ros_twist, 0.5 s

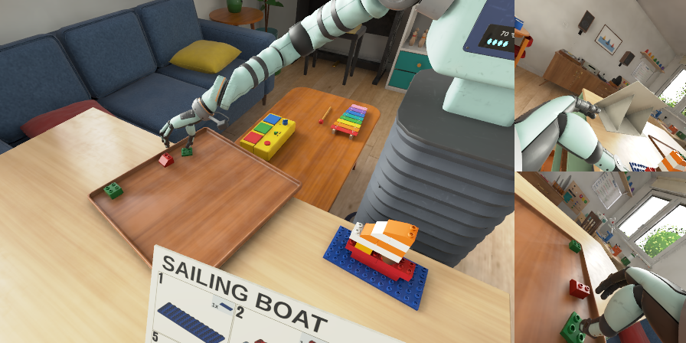R 342 -668 43, 23 -22 -95, 69 -66 32, 43, tips 13 11 105, 18 67 106, 3 67 105. L 361 278 153, 10 -98 -16, -99 -11 5, 81, tips 13 10 103, 18 -89 104, 3 -89 105. Base. Camera 754 -138 549, -61 -38 -70, -53 85 0

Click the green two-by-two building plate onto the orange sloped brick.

right_twist: {linear: {x: -0.033, y: 0.016, z: 0.012}, angular: {x: 0.37, y: 0.40, z: 0.00}}
right_gripper: {position: 0.042}
right_thumb: {thumb_x: 0.000, thumb_y: 0.003, thumb_z: 0.000}
right_index: {index_x: 0.000, index_y: 0.000, index_z: 0.000}
right_middle: {middle_x: 0.000, middle_y: 0.000, middle_z: 0.000}
left_twist: {linear: {x: 0.000, y: 0.000, z: 0.000}, angular: {x: 0.00, y: 0.00, z: 0.00}}
left_gripper: {position: 0.081}
left_thumb: {thumb_x: 0.000, thumb_y: 0.000, thumb_z: 0.000}
left_index: {index_x: 0.000, index_y: 0.000, index_z: 0.000}
left_middle: {middle_x: 0.000, middle_y: 0.000, middle_z: 0.000}
cmd_vel: {linear: {x: 0.000, y: 0.000}, angular: {z: 0.000}}
